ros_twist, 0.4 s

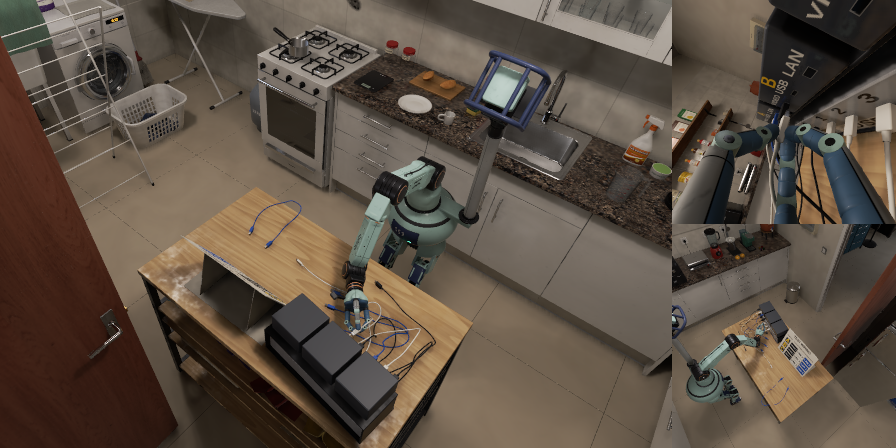R 705 207 147, 74 67 1, -8 11 -99, 3, tips 0 -14 146, 7 4 146, -2 6 142. Base. Camera 1480 641 1574, -56 -41 -72, -64 77 6

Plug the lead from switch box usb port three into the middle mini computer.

twist: {linear: {x: 0.045, y: -0.001, z: -0.005}, angular: {x: 0.02, y: 0.03, z: 0.06}}
gripper: {position: 0.002}
thumb: {thumb_x: 0.000, thumb_y: 0.000, thumb_z: 0.000}
index: {index_x: 0.000, index_y: 0.000, index_z: 0.000}
middle: {middle_x: 0.000, middle_y: 0.000, middle_z: 0.000}
cmd_vel: {linear: {x: 0.000, y: 0.000}, angular: {z: 0.000}}
